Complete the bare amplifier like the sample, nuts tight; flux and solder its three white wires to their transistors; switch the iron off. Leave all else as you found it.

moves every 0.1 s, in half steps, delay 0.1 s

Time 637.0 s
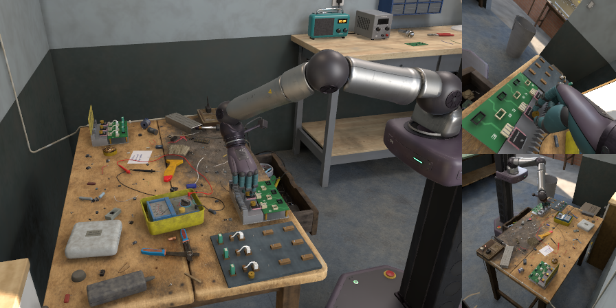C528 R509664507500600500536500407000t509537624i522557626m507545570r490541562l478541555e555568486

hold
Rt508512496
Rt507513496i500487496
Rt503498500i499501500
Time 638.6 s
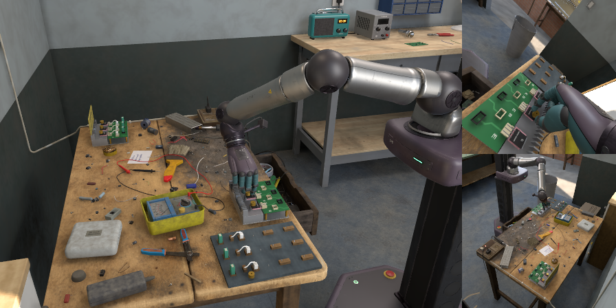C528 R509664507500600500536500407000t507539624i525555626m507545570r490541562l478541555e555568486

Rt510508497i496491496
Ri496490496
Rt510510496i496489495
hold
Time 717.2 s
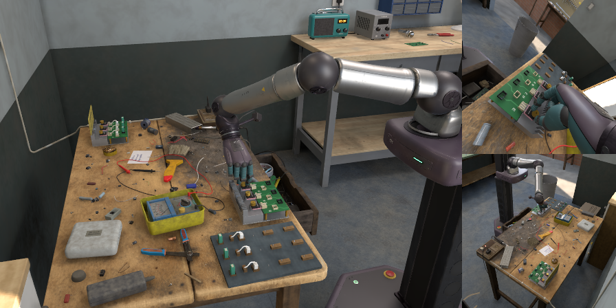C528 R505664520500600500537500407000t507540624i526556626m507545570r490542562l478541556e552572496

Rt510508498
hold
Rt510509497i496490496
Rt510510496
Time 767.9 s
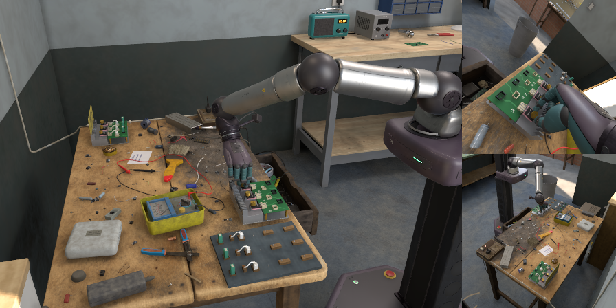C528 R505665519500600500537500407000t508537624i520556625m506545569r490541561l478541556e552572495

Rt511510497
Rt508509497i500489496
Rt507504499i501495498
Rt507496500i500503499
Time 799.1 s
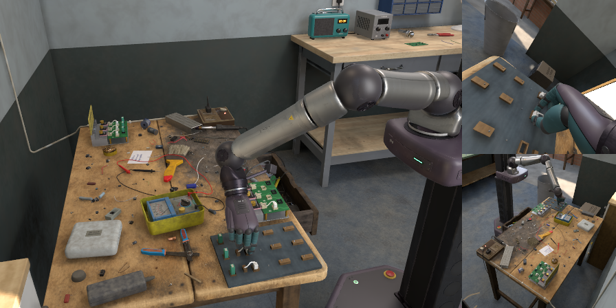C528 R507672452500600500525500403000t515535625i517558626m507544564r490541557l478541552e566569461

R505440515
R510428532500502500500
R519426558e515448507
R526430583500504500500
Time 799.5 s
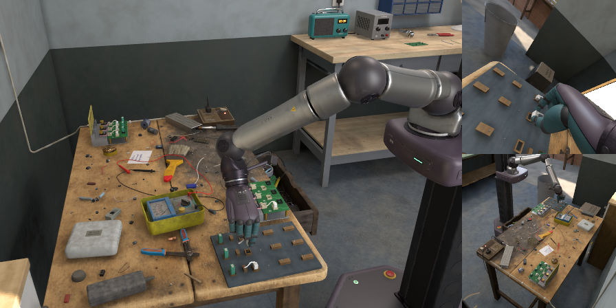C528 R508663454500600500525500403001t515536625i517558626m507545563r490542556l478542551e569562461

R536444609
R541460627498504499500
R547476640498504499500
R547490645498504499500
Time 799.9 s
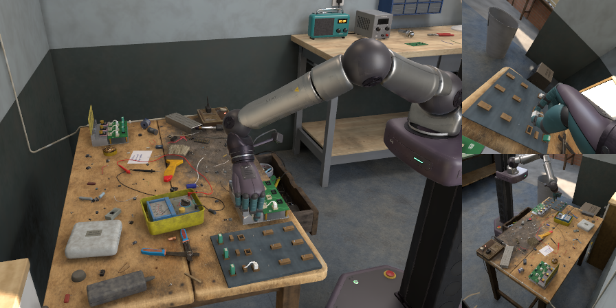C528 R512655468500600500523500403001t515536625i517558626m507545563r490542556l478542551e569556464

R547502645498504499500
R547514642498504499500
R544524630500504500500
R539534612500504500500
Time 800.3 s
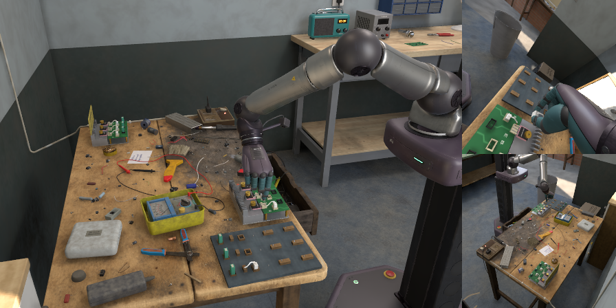C528 R519654490500600499521499402001t515536625i517558626m507545563r490542556l478542551e566553472

R530536586
R522536561
R513530534
R509522518
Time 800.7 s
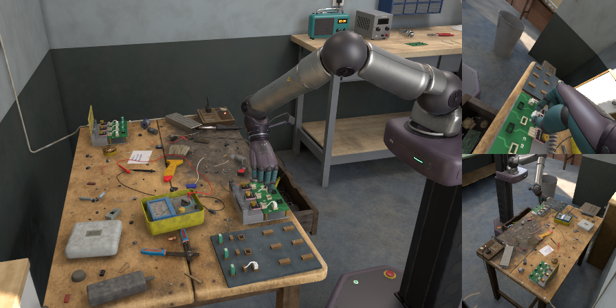C528 R524660506500600499519499402001t515536625i517558626m507545563r490542556l478542551e560557480

R502512507
Rt502510496r499501499
R502502501
hold
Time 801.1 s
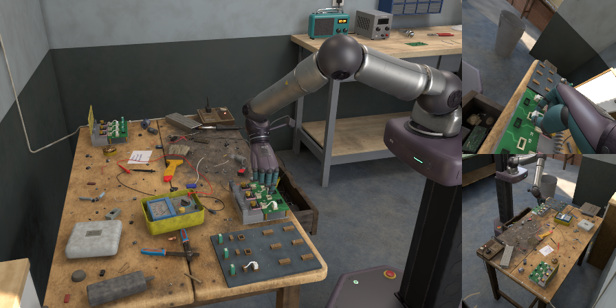C528 R524663507500600499519499402001t515536625i517558626m507545563r490542556l478542551e560558481

hold
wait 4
R501498498
hold
hold
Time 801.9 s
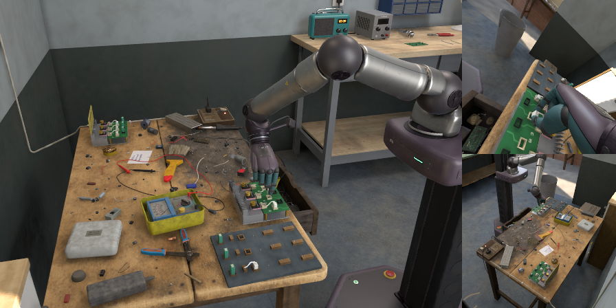C528 R525663507500600499519499402001t515536624i517558626m507545563r490543556l478542551e560558481

hold
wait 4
R502504504494506498500
R500510506488510495500
R500512506
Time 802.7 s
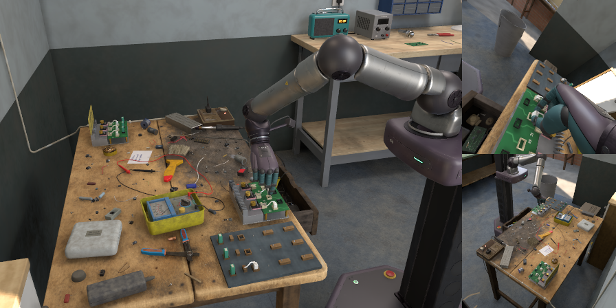C528 R525663507501600499519499402001t515536624i517558626m507545563r490543556l478542551e560558481

R500512506493506496500
R500510503
R502508501
R502508501
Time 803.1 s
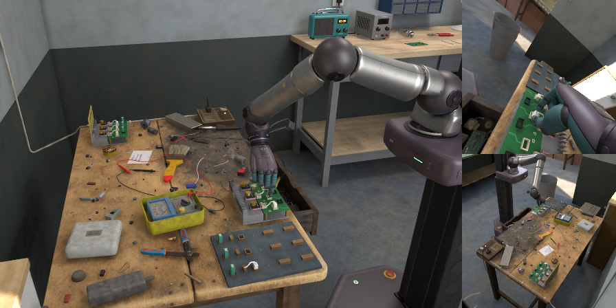C528 R525665507503600494515493401001t515536624i517558626m507545563r490543556l478542551e558560484

R502508501
hold
hold
hold
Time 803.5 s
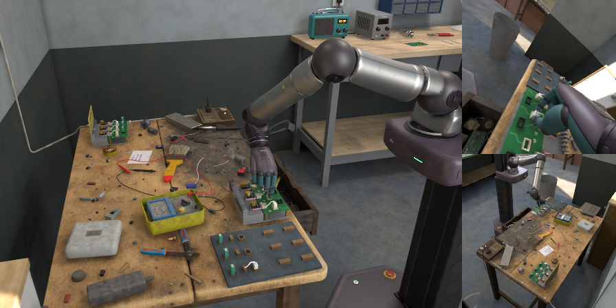C528 R525666507503600494515493401000t515536624i517558626m507545563r490543556l478542551e557561484

hold
Rt501505499i500495498
Rt500499500i500499500
Rt500498500i500502500
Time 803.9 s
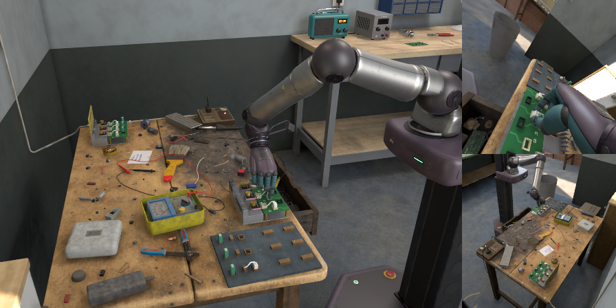C528 R525666507503600494514493401002t515535624i516559626m507545563r490543556l478542551e557561484

Rt500496500i500504500
Rt500495500i499506500m500500502r500499502l500499501
Rt500496500i499505500m500497504r501497503l501497503
Ri499502500m500499507r500498506l500499504
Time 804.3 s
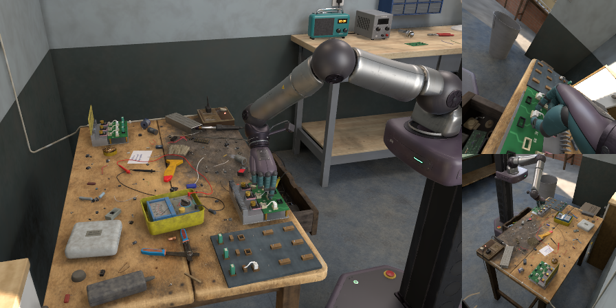C528 R525666507503600494514493401009t515530624i516564626m507544565r490541557l478540552e557561484

Rm500500504r500499504l500499503
Rm500500503l500501504
Rm500500502r500500502l501499504
R503496500r500500502l501499504
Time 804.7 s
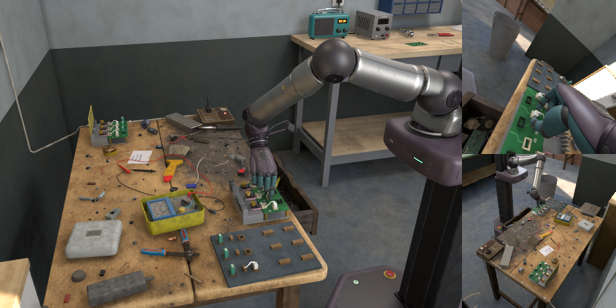C528 R525666507503600494514493401009t515530624i515565626m507543570r490540562l478540557e557561484

R503490500m500500502r500500502
R501486498502496501500m500500502r500500502e505498488
R501482498506492502500m499500502r500500502
R500482497509488505500m499500502r500500502
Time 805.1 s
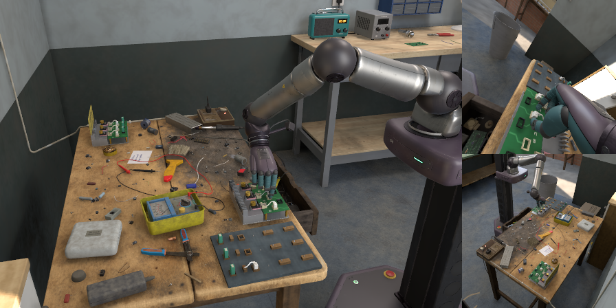C528 R525665507503600494515494401009t515529624i515565626m507543572r490540564l479539560e558561484

R501486496509486505500m500500502
R500490497509488505500m500501502
hold
hold
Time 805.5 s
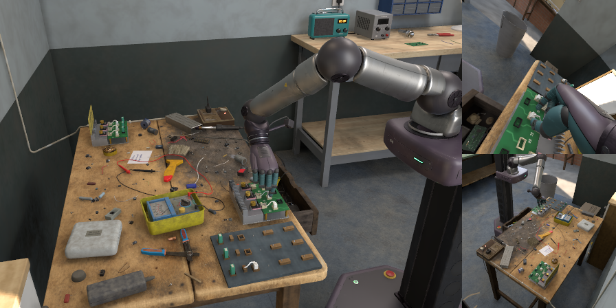C528 R524663507500600499522499402009t515529624i515565626m506543574r490540566l479539560e559560480

hold
hold
R503500500t500504501i501494500
R503502500
Rt500505500i501493500
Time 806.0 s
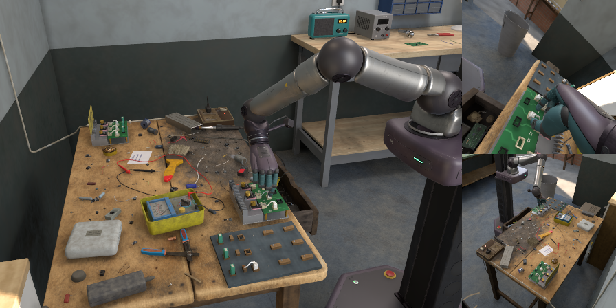C528 R524663507500600500523500403005t515532625i516560626m506544574r490540566l479539560e560559479

Rt500506500i501493500
Rt499506500i500494500
Rt499505500i500494499
Rt500506499
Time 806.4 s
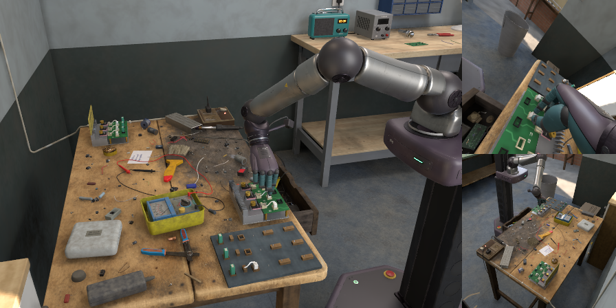C528 R524663507500600500523500403000t515537625i516555626m506544574r490540566l479539560e560559479

Rt501505498i501494498m500500499r500500499l500500499
R502500501t501506498i501493498m500500497r500500497l500500498
R502504501i501492498l501500497
R503508503i501494498m500500497r500500497
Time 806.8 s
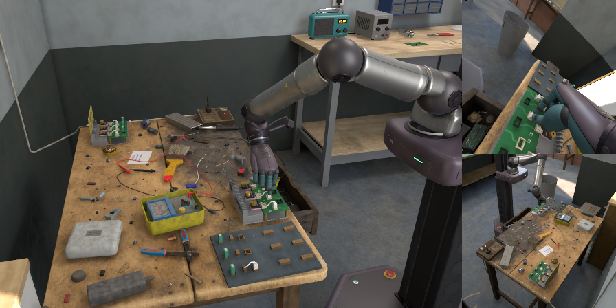C528 R524663507500600500523500403000t515539625i516552626m506544572r490540564l478539558e560559479

R504512501m500500497r500501498l501501498
R503514503m500500497r500501498
R503518503l500501499
R503520503
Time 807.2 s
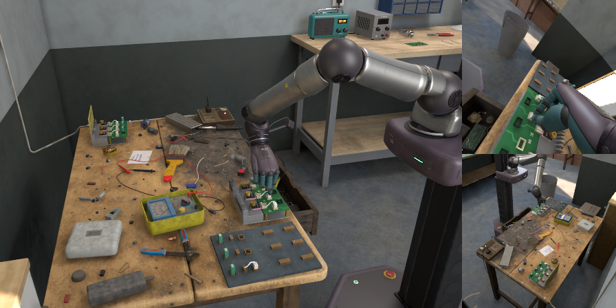C528 R525664507500600500523500403000t514538625i517550625m506544568r490541561l479540556e560560479

R503520503t501507498l500500499
R503520503i501496499m500500499r500501499
hold
hold
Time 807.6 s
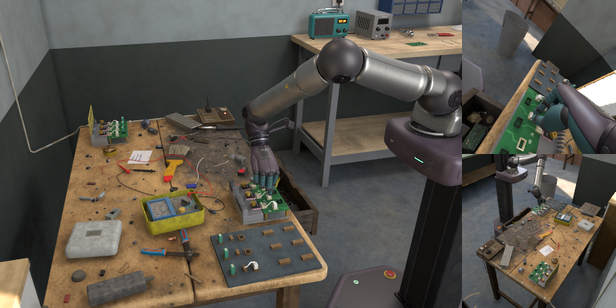C528 R525664506500600500523500403000t514538625i517550625m506544568r490541560l479540555e560560479

hold
R502508501t501505499i501496499
R500498503t500502500i500499500
R500496503t500499500i500501500
Rt500497500i500503501
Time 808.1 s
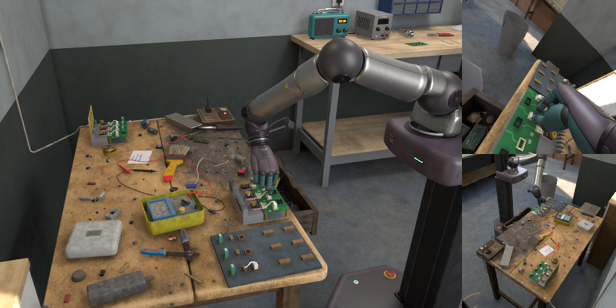C528 R524664506500600500523500403000t515537625i517551626m506544567r490542560l479540555e560560479

Rt500495499i499505500
Rt500488499i497518500m500500503r500500502l500500502
Rt500491499i497519498m500500505l500499503
Rt500497500m500500505r500500503l500499504
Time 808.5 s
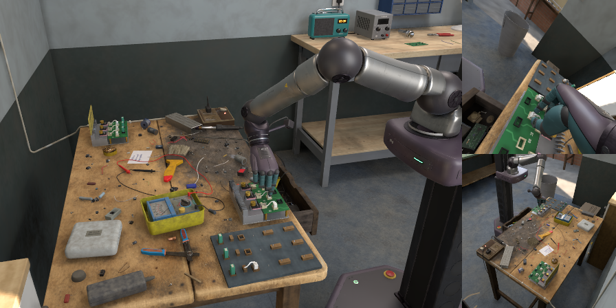C528 R524664507500600500523500403011t515528624i515564626m506544570r490542562l478540556e560560480

Ri499502499m500500502
Ri500496501m500500502r500500502
hold
Rr500499501
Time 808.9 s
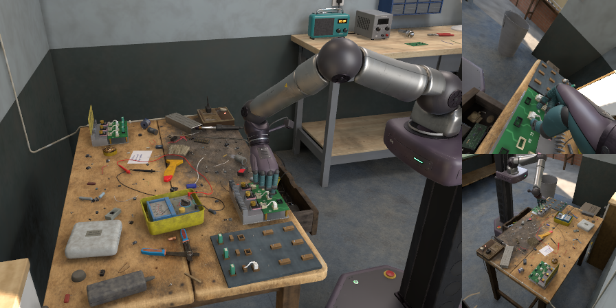C528 R524664507500600500523500403011t515529624i515567625m506543573r490541564l478539559e560560480

Rt500499500i500499500r500499501
R502496501
R501490498r500499501
R500482494
R499474486
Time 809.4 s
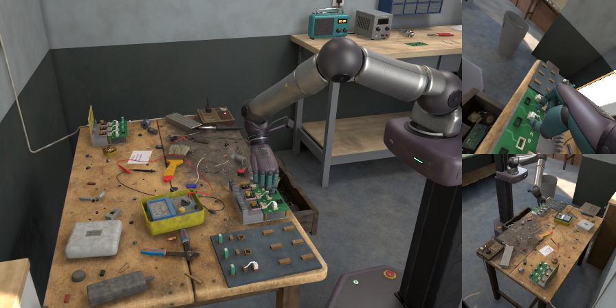C528 R524663506500600500523500403012t515528624i515565625m506544574r490540566l478539559e560559479

R494464466500498500500
R490458444
R480456415
R476460393500498500500
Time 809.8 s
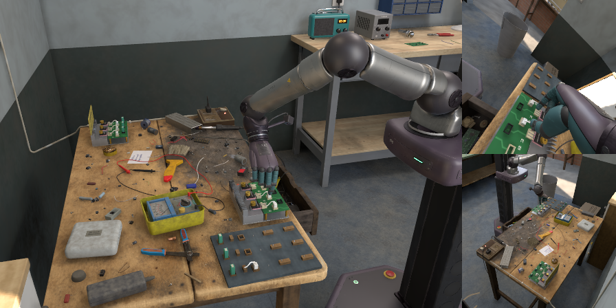C528 R523657499500600500523500403012t515528624i515565625m506544574r490540566l478539559e564555475

R471466373
R471474362500498500500
R469484355
R467492354500498500500
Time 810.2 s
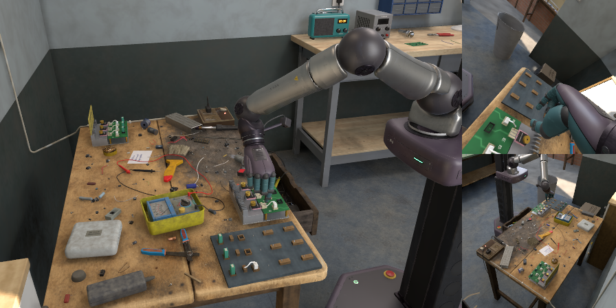C528 R519653482500600500524500403012t515528624i515565625m506544574r490540566l478539559e568552469

R467500354
R467510356
R469518358499498502500
R471526365e508546460
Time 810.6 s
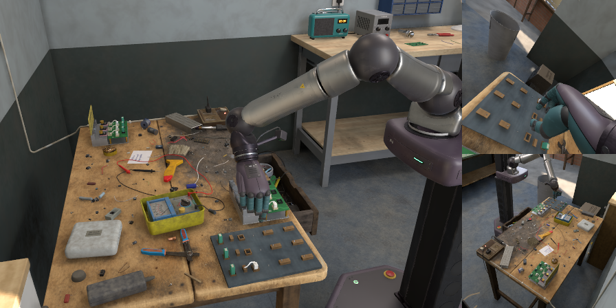C528 R513653459501600501525501403012t515528624i515565625m506544574r490540566l478539559e572554462

R475534381499498502500e503552466
R478540402
R485540432
R491538455
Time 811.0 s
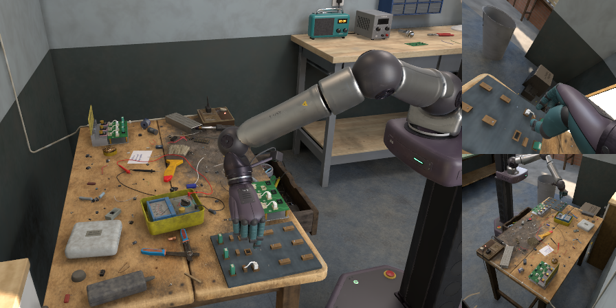C528 R509659439500600501526501403012t515528624i515565625m506544574r490540566l478539559e573563455

R495530478
R499522492
R500512500
hold
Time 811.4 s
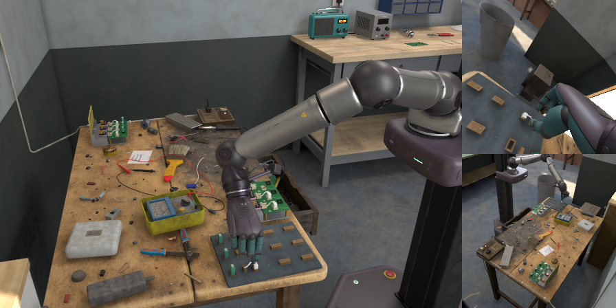C528 R508664436500600500526500403012t515528624i515565625m506544574r490540566l478539559e572566455

hold
hold
hold
R502500501
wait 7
R505504504
R509510505
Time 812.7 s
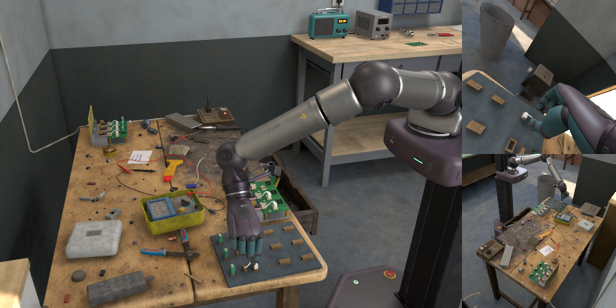C528 R508664436500600500526500403012t515528624i515565625m506544574r490540566l478539559e572567455

R515522507
R518530507
R516534506
R512530505
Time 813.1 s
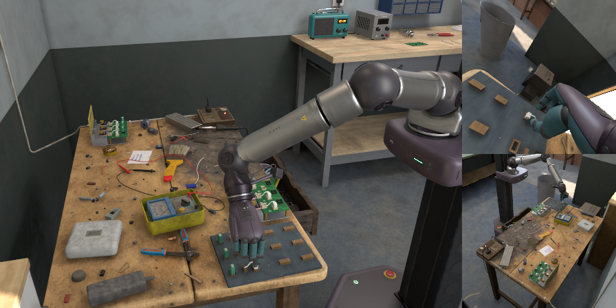C528 R510667437500600500526500403012t515528624i515565625m506544574r490540566l478539559e572567454

R507524504
R505516504
hold
hold
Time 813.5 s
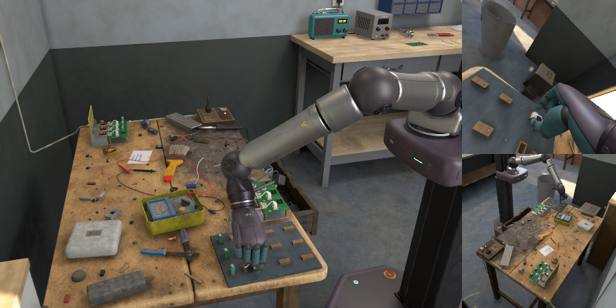C528 R511672437500600500526500403012t515528624i515565625m506544574r490540566l478539559e572569454

hold
hold
Rt500505500i500495500
hold
Ri501494500
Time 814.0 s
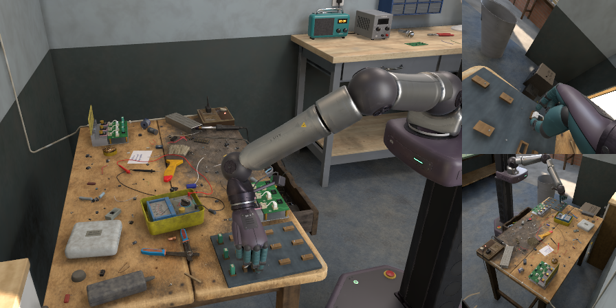C528 R511672437500600500526500403008t515530624i515563626m506544574r490540566l478539559e572570454

Rt500504500i501494500
Rt500504500i501495500
Rt500504500i500494500
Rt501503499i501496499
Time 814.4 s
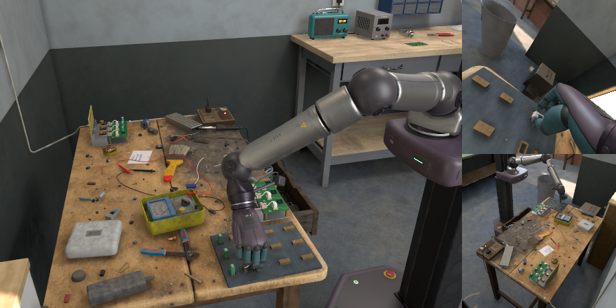C528 R511672437500600500526500403002t515534625i516558626m506544574r490540566l478539559e572570454

Rt501507497i501492496m500500498r500501498l501501498
Rt501510496i502490495m500500497r500500497
Rm500500497r500500497l501500497
Rt501511497i502491497m500500497r500500497l500500498
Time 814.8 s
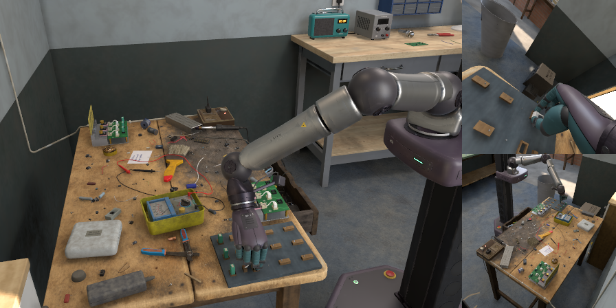C528 R511672437500600500526500403001t515534624i516556625m506544572r490540564l479540557e572570454

Rm500500497r500500497l500500498
Rm500500497r500500497l500500498
hold
Ri501490497m500500497r500500497l500501498
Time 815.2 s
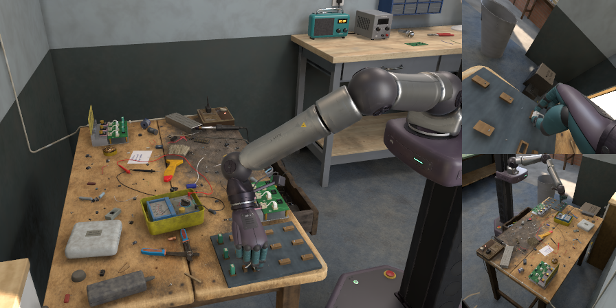C528 R511672437500600500526500403001t515535624i517557625m506544568r491540560l479540554e572570454

hold
hold
R502496501m500500497r499501499l500501498
R502490501
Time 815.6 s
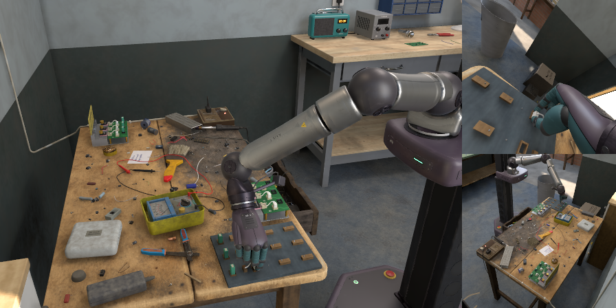C528 R511672437500600500526500403001t515535624i516557626m506544565r490540558l479541552e572570454

R500478503
R502462504t502510497m500501499r500501499
R502444513
R505432525500502500500
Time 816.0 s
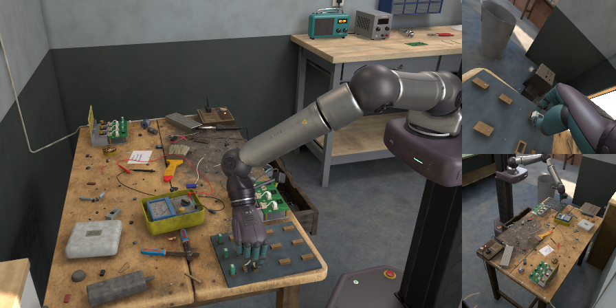C528 R511669437500600500526500403001t515535624i516557626m506545563r490541557l478541551e572568454

R507426548r500502499
R511428570
R513438595500502500500
R516450616
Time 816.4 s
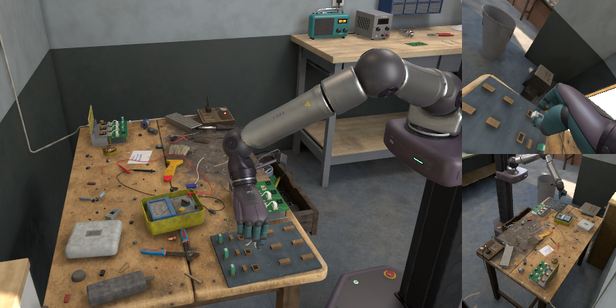C528 R512657446500600500525500403001t515534624i516557626m506545563r490543556l478541551e574558456

R517464631501504498500
R519472637
R521480639503504500500
R521486642
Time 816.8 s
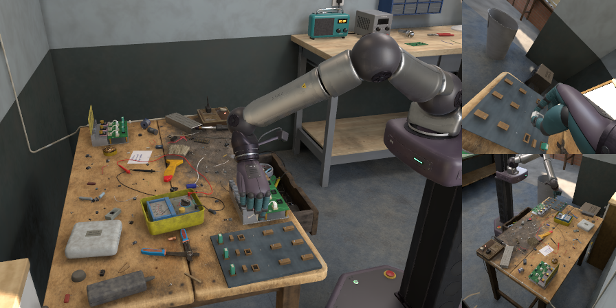C528 R515652467500600501523501403001t515534624i516557626m506545563r490543556l478541551e572553463

R521494642502504501500e471496546
R520500643
R520510640503504500500
R520516640
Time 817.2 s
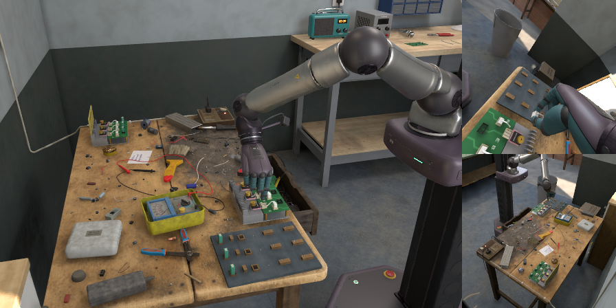C528 R518652488499600501522502402001t515534624i516557626m506545563r490543556l478541551e568552470

R519522637503504500500
R519526635
R518532621
R515538602500502500500
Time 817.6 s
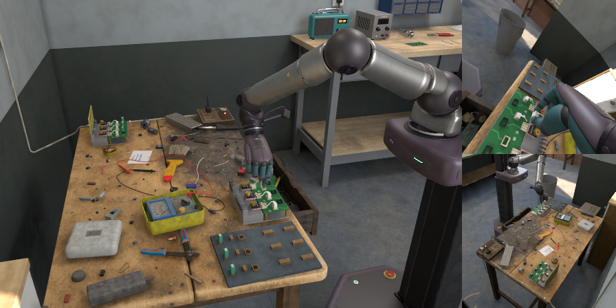C528 R520655507499600503520503402001t515534624i516557626m506545563r490543556l478541551e563554478

R512538576
R508536552
R507528529
R504520514
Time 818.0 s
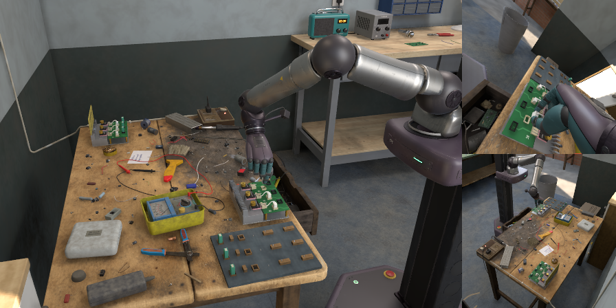C528 R521661519500600502519502402001t515534624i516557626m506545563r490543556l478541551e558559486

R503512505
hold
R502502501
hold
